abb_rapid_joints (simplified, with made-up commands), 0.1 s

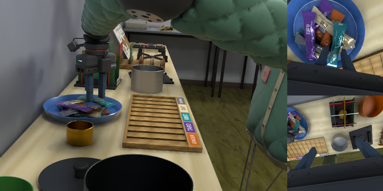R joints 138 57 -111 115 121 -98 55, 614 -293 310, 0 0 -100, 0 -100 0, 110. L joints 111 28 -106 113 -75 78 -144, 661 -13 53, -1 0 -100, -70 -71 0, 34. Torso joints 449. Camera 579 915 328, -6 -96 -28, -100 4 6
T_ROB_R: MoveAbsJ [138.4,56.7,-111.1,114.5,121.1,-98.1,55.2], v10, fine, tool0;
T_ROB_R: g_MoveTo 110.0;
T_ROB_L: MoveAbsJ [110.6,28.2,-106.0,112.7,-75.4,77.8,-144.0], v10, fine, tool0;
T_ROB_L: g_MoveTo 34.0;
Set_torso [449.0];

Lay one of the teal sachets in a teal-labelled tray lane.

T_ROB_L: MoveAbsJ [109.7,27.7,-105.6,111.4,-74.0,78.9,-147.9], v60, fine, tool0;
T_ROB_L: g_MoveTo 30.0;
